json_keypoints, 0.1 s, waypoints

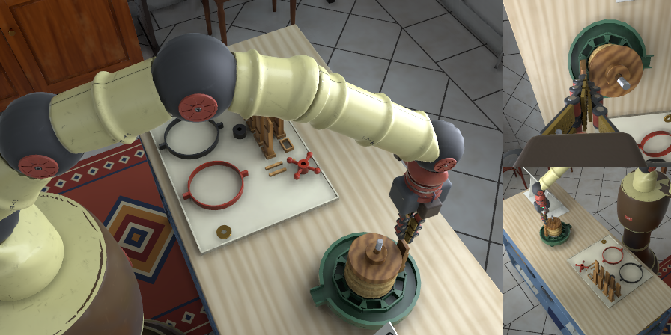R 657 -398 211, -1 0 -100, -94 34 1, 0. Base. Camera 126 -645 1163, 34 48 -81, 78 -62 -5
{"arm": {"points": [658.0, -398.4, 331.3, 666.7, -401.2, 211.2, 647.9, -394.5, 211.3]}, "base": [0.0, 0.0, 0.000]}

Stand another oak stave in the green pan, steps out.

{"arm": {"points": [658.7, -354.1, 343.3, 678.1, -360.3, 223.2, 638.4, -346.6, 223.4]}, "base": [-0.2, -0.2, 0.000]}
